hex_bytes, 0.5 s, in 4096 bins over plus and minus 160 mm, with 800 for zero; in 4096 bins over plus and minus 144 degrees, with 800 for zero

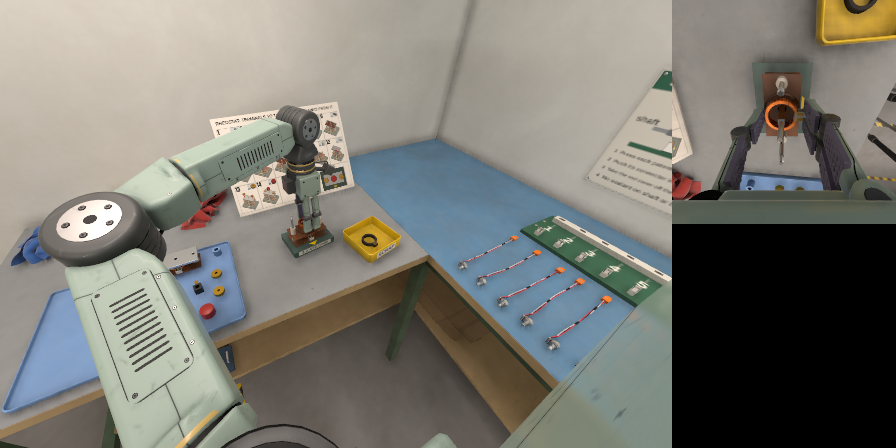R -80 431 525, -1 100 0, 54 0 -84, 49. Base. Camera 1319, 0 65 76, 100 0 0

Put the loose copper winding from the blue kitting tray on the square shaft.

8037FF89B800800800AAE800800800
